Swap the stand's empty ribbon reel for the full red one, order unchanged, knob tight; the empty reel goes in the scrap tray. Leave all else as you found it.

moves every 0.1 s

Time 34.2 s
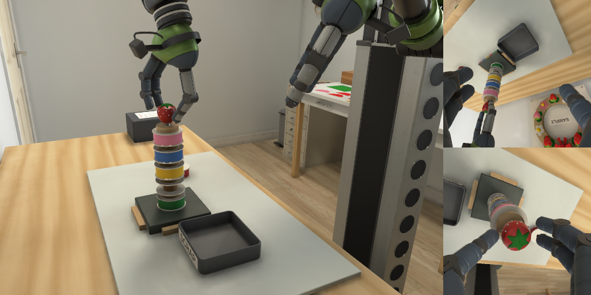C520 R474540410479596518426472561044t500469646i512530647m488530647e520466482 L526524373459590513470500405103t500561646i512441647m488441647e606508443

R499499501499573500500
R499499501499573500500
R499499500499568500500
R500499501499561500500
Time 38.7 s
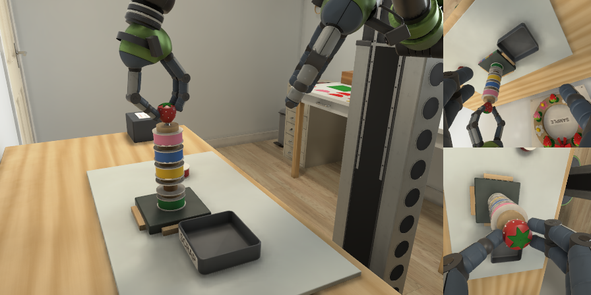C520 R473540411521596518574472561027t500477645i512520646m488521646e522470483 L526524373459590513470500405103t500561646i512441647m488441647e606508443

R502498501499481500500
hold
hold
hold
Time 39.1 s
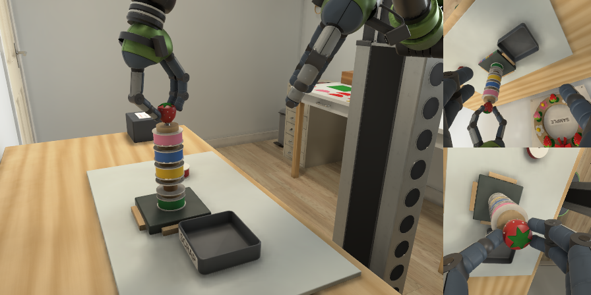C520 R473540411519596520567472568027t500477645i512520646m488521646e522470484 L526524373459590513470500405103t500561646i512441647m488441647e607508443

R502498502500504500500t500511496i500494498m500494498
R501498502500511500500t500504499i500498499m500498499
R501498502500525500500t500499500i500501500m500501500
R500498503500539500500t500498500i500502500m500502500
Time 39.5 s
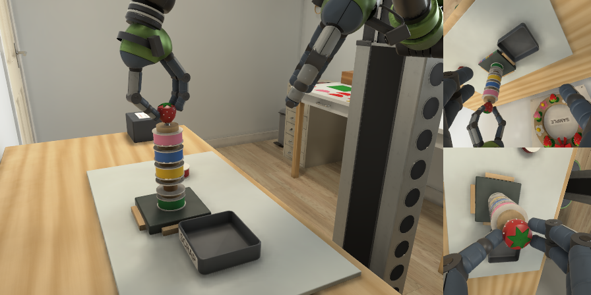C520 R473540410522596518575472560029t500476645i512521646m488521646e522469483 L526524373459590513470500405103t500561646i512441647m488441647e606508443

R500499504500554500500t500497500i500503500m500503500
R500499504500564500500t500496500i500505500m500505500
R500499505500570501500t500495500i500507501m500506501
R500499504500572501500t500495500m500505501
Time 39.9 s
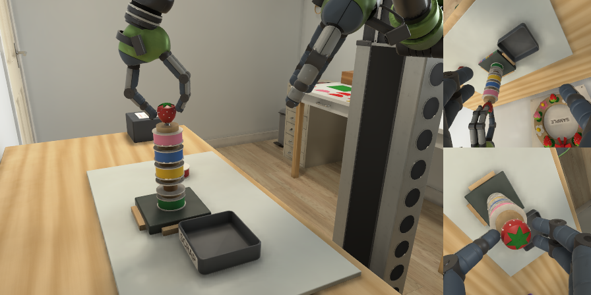C520 R474540411528596496595472487040t500470645i512527646m488527646e522468483 L526524373459590513470500405103t500561646i512441647m488441647e606508443

R501499504500573501500t500498500m500504501
R502499504500573501500i500502500
R502499504500573500500
R502498503500573500500
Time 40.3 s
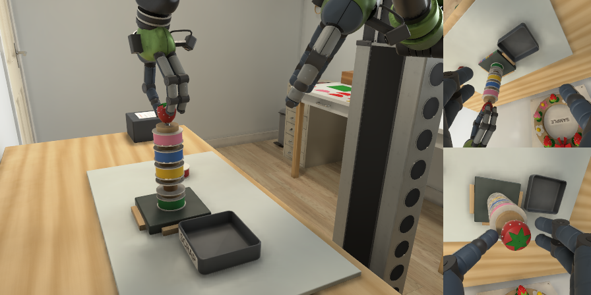C520 R474540411515596476552472419044t500469645i512529646m488529647e522468482 L526524373459590513470500405103t500561646i512441647m488441647e606508443

R502498503501573500500
R503498503501573500500
R503499502501573500500
R503499502500573500500
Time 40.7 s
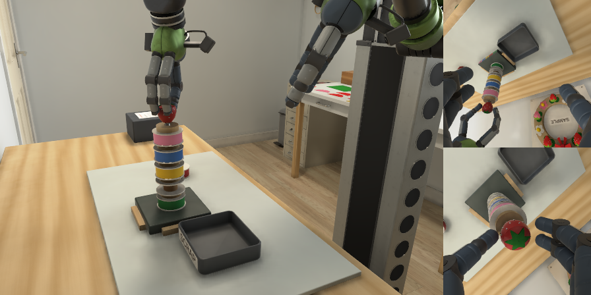C520 R474540411491596474471472408044t500469645i512530646m488529647e521466481 L526524373459590513470500405103t500561646i512441647m488441647e606508443

R503499501500573500500
R502499501500573500500
R502498501500573499500
R502498501500573499500
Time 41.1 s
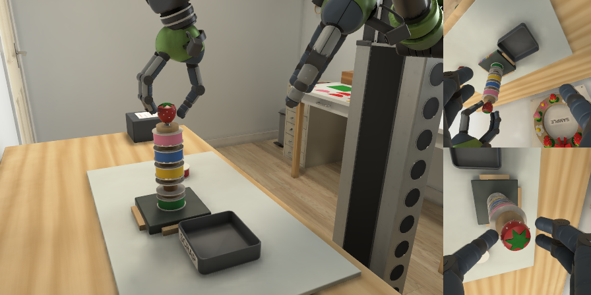C520 R474540411474596490412472463044t500469645i512530646m488529647e520465481 L526524373458590513470500405103t500561646i512441647m488441647e606508443

R502499501500573499500
R501499500500573500500
R500499500500573500500
R500499500499573500500
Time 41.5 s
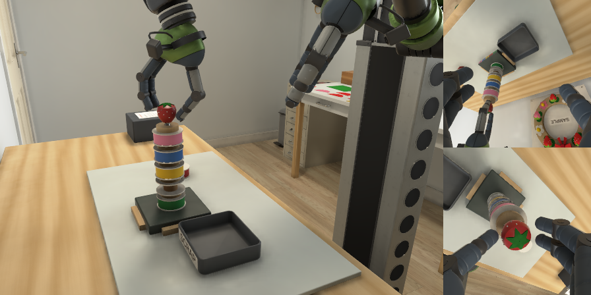C520 R474540410475596513414472543044t500469645i512530646m488529647e520466482 L526524373459590513470500405103t500561646i512441647m488441647e606508443

R500499500499573500500
R500499500499573500500
R499499501500573500500
R499499501500571500500
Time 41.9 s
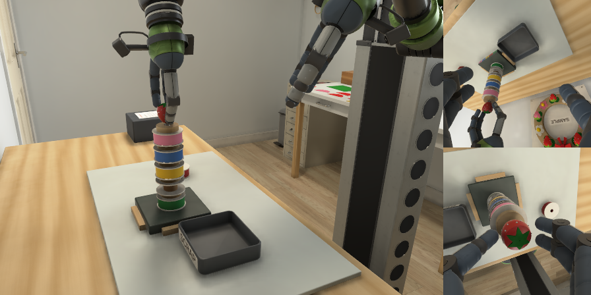C520 R474540411494596528478472593044t500469645i512530646m488529647e521468483 L526524373459590513470500405103t500561646i512441647m488441647e606508443

R499499501499565501500
R500499501499555501500
R500499501499536501500
hold
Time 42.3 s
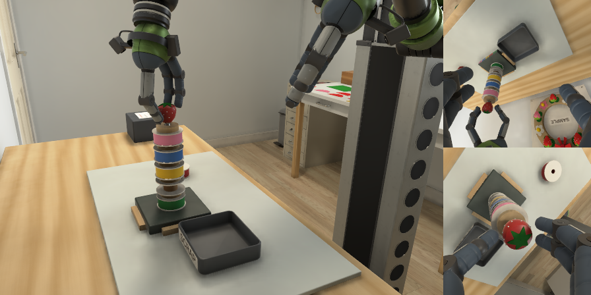C520 R473540410510596526535473590044t500469645i512530646m488529647e522469484 L526524373459590513470500405103t500561646i512441647m488441647e606508443

R501499502500506500500
hold
hold
hold
R501499502500499500500t500508500i500495500m500495500
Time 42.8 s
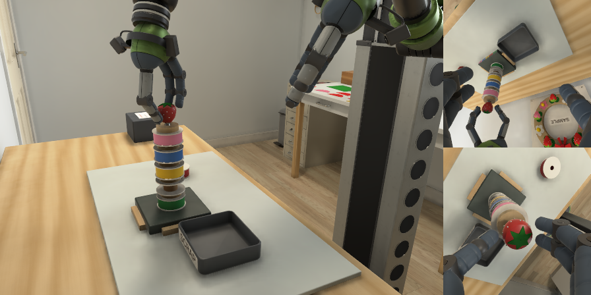C520 R474540410511596526537472589043t500469645i512530646m488529647e522469484 L526524373459590513470500405103t500561646i512441647m488441647e606508443

R501498502500498501500t500510500
R501498502500496501500t500505500m500495500
R501499502500495500500t500505500i500495500m500494500
R502499502500491500500t500499500i500495500m500495500
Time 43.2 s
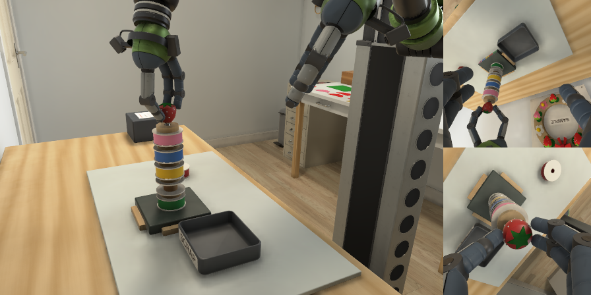C520 R473540410509596526533472590031t500476646i512524646m488523647e522469484 L526524373459590513470500405103t500561646i512441647m488441647e606508443

R502499502500486500500
R502499502500473500500t500505499i500499500m500498499
R502499502500461500500t500512497i500496499m500495498
R502499502500446500500t500515495i500493497m500493497
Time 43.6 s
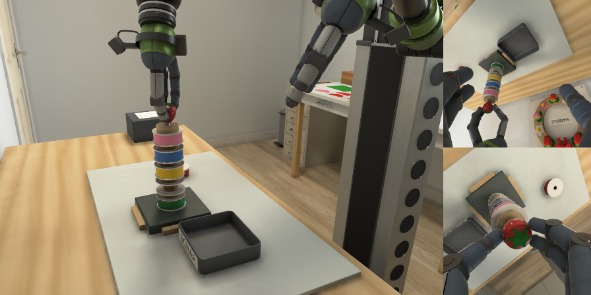C520 R474540410502596528508472596029t500476646i512522647m488521646e522469483 L526524373458590513470500405103t500561646i512441647m488441647e606508443

R502499503500437500500
R502499504500430499500i500493498m500492498
R502498504499428499500
R501498505499428499500t500513496i500493498m500491498
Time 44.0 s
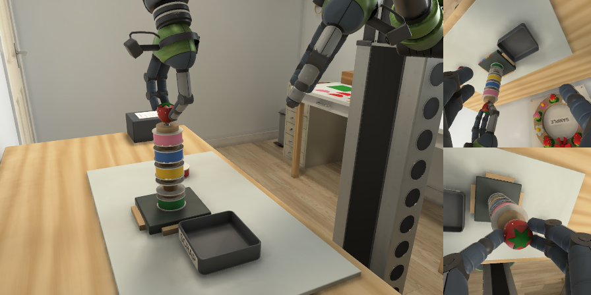C520 R474540410479596519431472566026t500477645i512521646m488521646e521468483 L526524373458590513470500405103t500561646i512441647m488441647e606508443

R500498504500428499500m500491497
R500498504500428499500
R499498504500428500500
R498498504500428500500
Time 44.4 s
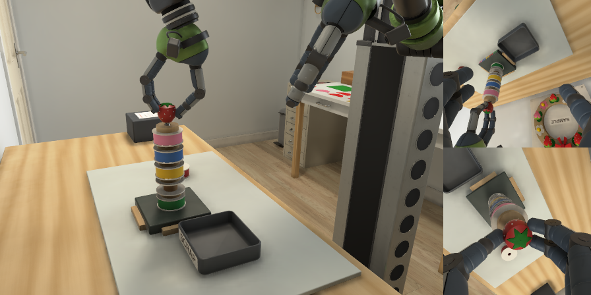C520 R474540411472596497404472491026t500477645i512520646m488520646e520466482 L526524373458590513470500405103t500561646i512441647m488441647e606508443

R498498503500428500500
R498498503501428500500
R498498502501428500500
R497498502501428501500
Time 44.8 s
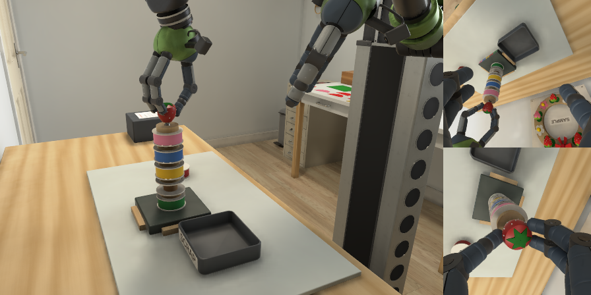C520 R474540411485596477444472422026t500476645i512520645m488520646e520464481 L526524373458590513470500405103t500561646i512441647m488441647e606508443

R497498501500427501500
R497498500500427501500
R497498500500427501500
R498498499500428501500
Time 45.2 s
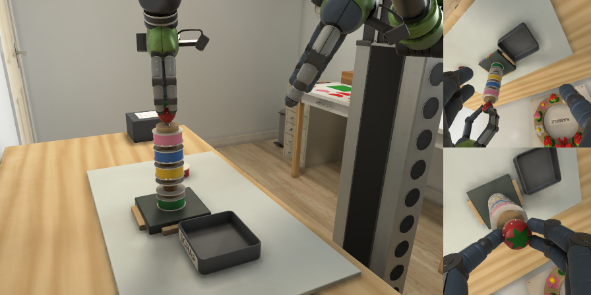C520 R474540411508596473522472407026t500477645i512520645m488520646e520464481 L526524373459590513470500405103t500561646i512441647m488441647e606508443

R498498499500428501500
R499498498499427501500
R500498498499427501500
R500498498499427501500
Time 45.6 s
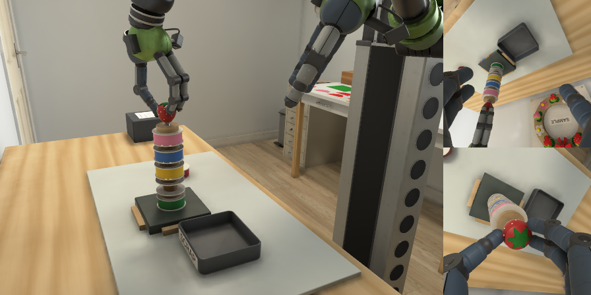C520 R473540411526596488585471456026t500477645i512520645m488520646e521466482 L526524373459590513470500405103t500561646i512441647m488441647e606508443

R501498498499428501500
R502498498499428501500
R502498498498429501500
R502498499498435501500
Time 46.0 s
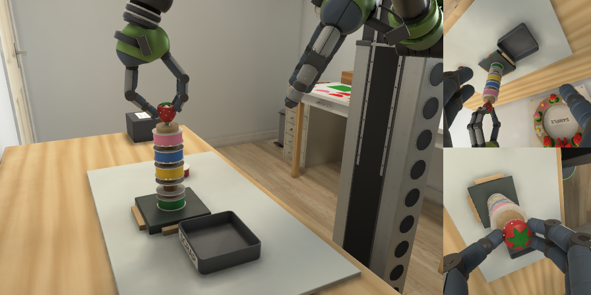C520 R473540411526596511589472535026t500477645i512520646m488520646e522468483 L526524373459590513470500405103t500561646i512441647m488441647e606508443

R502498499498444500500
R502498500499463500500t500515495m500493498
hold
R502498501499494500500
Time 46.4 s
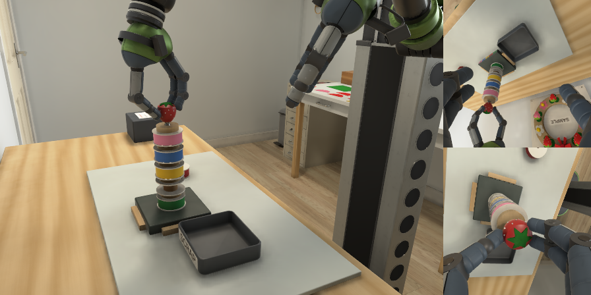C520 R473540410519596520568472568026t500477645i512520646m488520646e522469483 L526524373459590513470500405103t500561646i512441647m488441647e606508443

hold
hold
hold
R501498502500505500500t500507498i500497499m500496499
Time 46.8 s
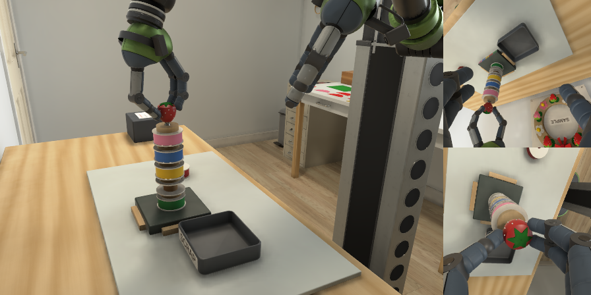C520 R473540410519596520567472569026t500477645i512520646m488521646e522469483 L526524373459590513470500405103t500561646i512441647m488441647e606508443

R501498501500511500500t500501500i500500501m500499500
R500499502500525500500t500498500i500502500m500501500
R500499503500539500500t500497500i500503500m500503500
R500499504500553500500t500497500i500504500m500504500
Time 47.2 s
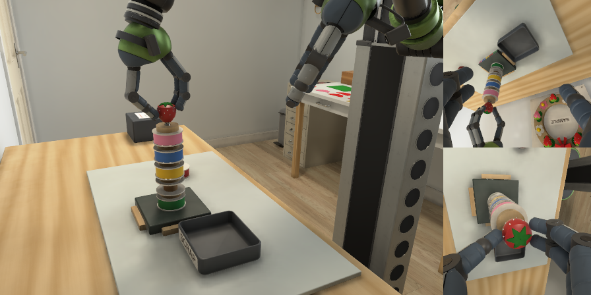C520 R473540410525596513585472544032t500474645i512523646m488523646e522468483 L526524373458590513470500405103t500561646i512441647m488441647e606508443

R500499504500561501500t500495500i500506500m500507500
R500499504500566501500t500494500i500506500
R500499504500568501500t500496500
R501499504500569501500t500499500m500502500
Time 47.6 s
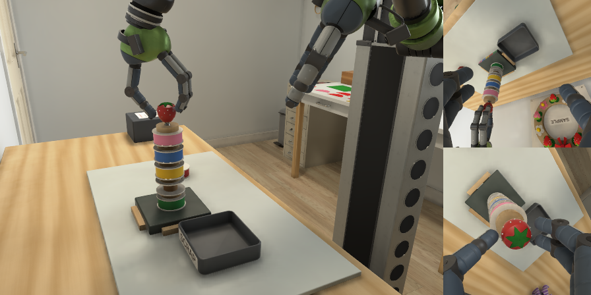C520 R473540411527596492592472471043t500468645i512529646m488529646e522468482 L526524373459590513470500405103t500561646i512441647m488441647e606508443

R501498504500569501500
R502498503500569500500m500501500
R502498503500569500500
R502499503501568500500
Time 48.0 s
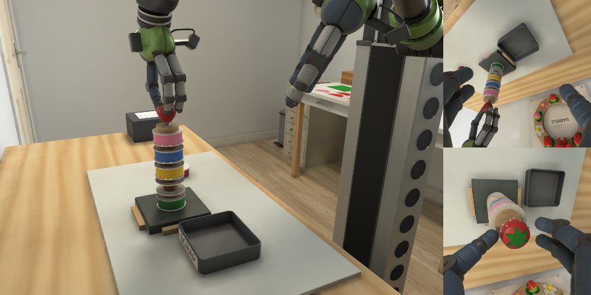C520 R474540411512596474541472413043t500469645i512529646m488530646e521466482 L526524373458590513470500405103t500561646i512441647m488441647e606508443

R503499503501568500500
R503499503500568500500
R503498502500569500500
R503498502500569500500
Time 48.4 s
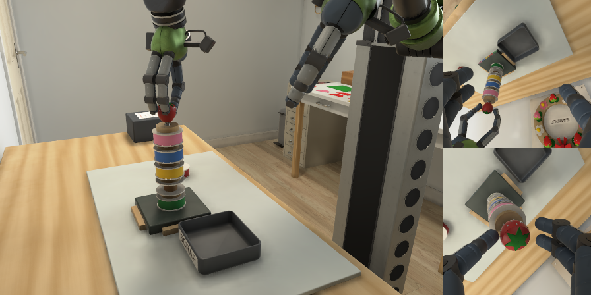C520 R474540411490596474465472411043t500469645i512529646m488530646e521465481 L526524373459590513470500405103t500561646i512441647m488441647e606508443

R503498501500569499500
R503499501500568499500
R502499501500568499500
R501499501500569500500
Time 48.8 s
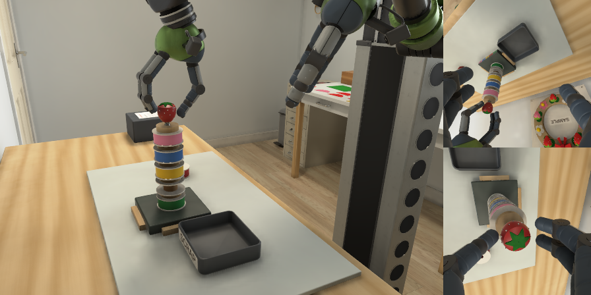C520 R474540410474596489411472464043t500469645i512529646m488530646e520465481 L526524373459590513470500405103t500561646i512441647m488441647e606508443

R501499501500568500500
R501499500500563500500
R502499500500554500500
R501499501500536500500
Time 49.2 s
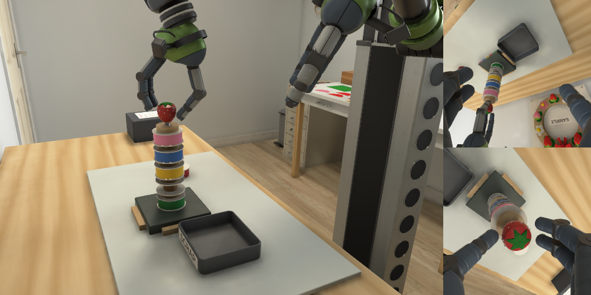C520 R474539410473596508407472526043t500469645i512529646m488530646e520466482 L526524373459590513470500405103t500561646i512441647m488441647e606508443

hold
R501499502499506500500
hold
hold
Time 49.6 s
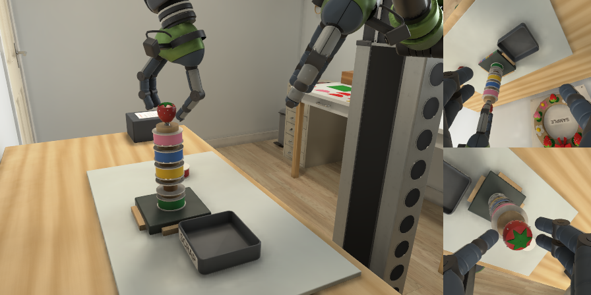C520 R474540410475596511413472540043t500469645i512529646m488530646e521467482 L526524373459590513470500405103t500561646i512441647m488441647e606508443

hold
R500499503500498500500t500508500i500492500m500492500
R500499503500497500500t500502500i500499500m500499500
R500499503500496500500t500507498i500495499m500495499
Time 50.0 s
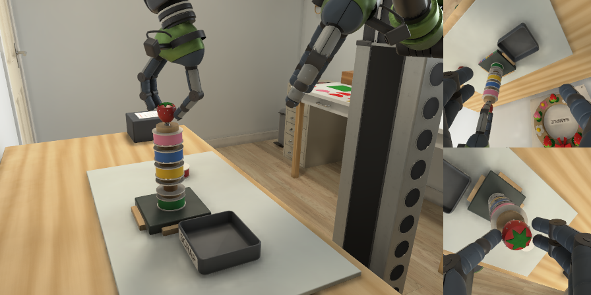C520 R474540410475596511412472539036t500473645i512526646m488526646e521467482 L526524373459590513470500405103t500561646i512441647m488441647e606508443

R500499503500495500500t500505500i500496500m500495500
R500499503500491500500t500501500m500496500
R500498503500486500500t500498501i500497501m500496501
R500499503500474500500t500502499i500501500m500500501
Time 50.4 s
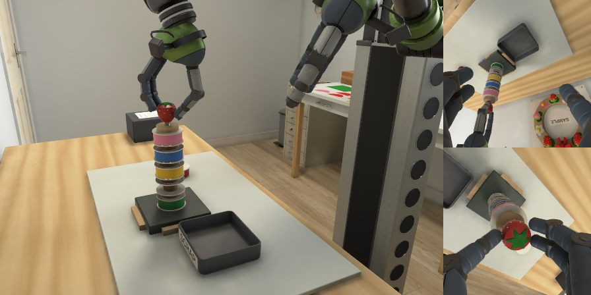C520 R474540411474596508408472527032t500473646i512522646m488522647e520467482 L526524373458590513470500405103t500561646i512441647m488441647e606508443

R500499504500461500500t500508498i500497499m500496499
R501499504500446500500t500514496i500493498m500492497
R500498504500436500500t500517495i500490497m500490496
R499498504500431500500
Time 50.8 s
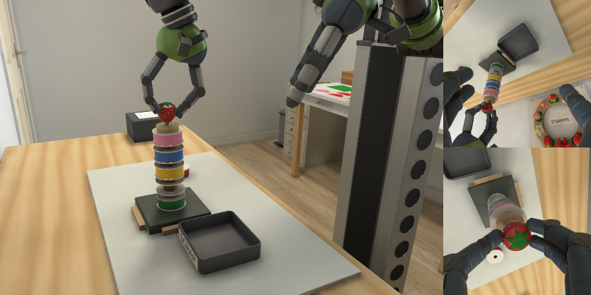C520 R474540411474596490410472467027t500475645i512519645m488520646e520466482 L526524373458590513470500405103t500561646i512441647m488441647e606508443

R498497504500429500500t500516495m500491497
R498497504500428500500
R498497503500428500500
R497497502500428501500
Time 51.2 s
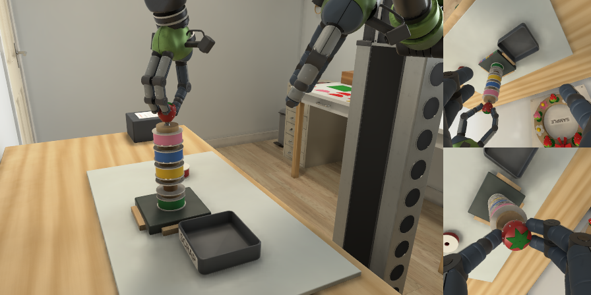C520 R474540411491596474465472411026t500476645i512519645m488520646e520465481 L526524373459590513470500405103t500561646i512441647m488441647e606508443

R497497502500428501500
R497497501500427501500
R497497500500427501500
R497496500500427502500
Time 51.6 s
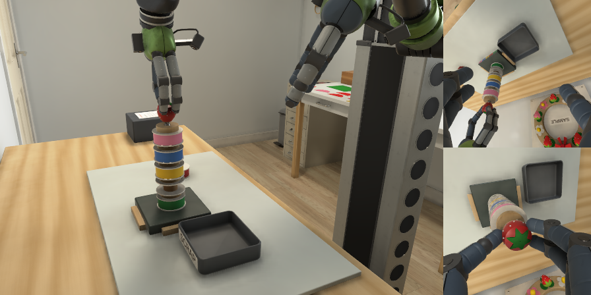C520 R474540411514596476544472415026t500476645i512519645m488520646e520465481 L526524373459590513470500405103t500561646i512441647m488441647e606508443

R498496499499429502500
R499496499499435501500
R499496499499445501500
R500497500499464501500
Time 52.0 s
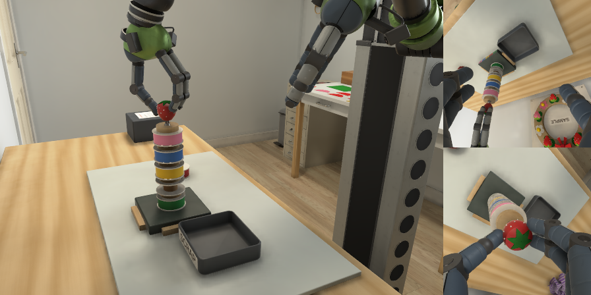C520 R473539411527596491590472467026t500477645i512520645m488521646e522467482 L526524373459590513470500405103t500561646i512441647m488441647e606508443

R500496501499482501500
Rt500511497i500493498m500491498
hold
R501499502500500500500t500509498i500494499m500492498
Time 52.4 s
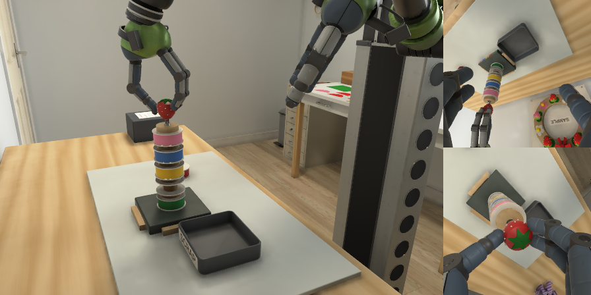C520 R473538411527596493593472476027t500477645i512520645m488521646e522468483 L526524373458590513470500405103t500561646i512441647m488441647e606508443

hold
hold
Ri500494498
R501496501
R501491501
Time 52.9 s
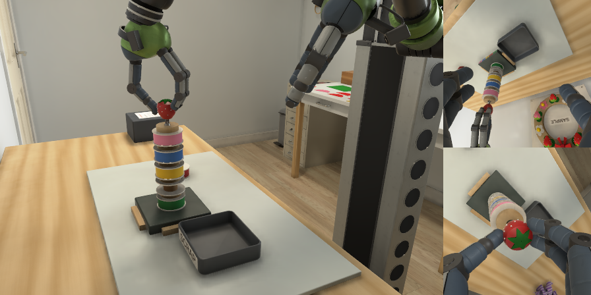C520 R473538411527596494593472476027t500477645i512520646m488521646e522468483 L526524373459590513470500405103t500561646i512441647m488441647e606508443

R503485504
R506480509
R514481519
R524486530500499500500t500508497m500493498
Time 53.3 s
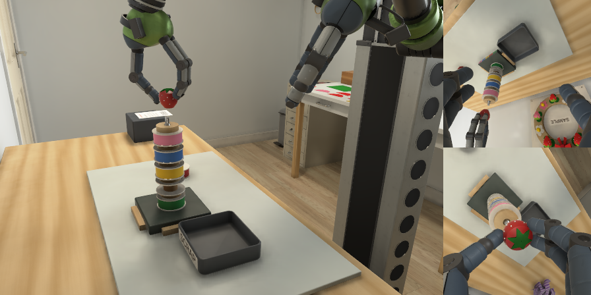C520 R475532413526596493593473476027t500477645i512520646m488521646e524473486 L526524373459590513470500405103t500561646i512441647m488441647e606508443

R534496541t500509497
R540503548t500510497i500493498m500492498
R542513550500499500500t500512496i500492497m500490497
R539525548t500513496i500491497m500489497
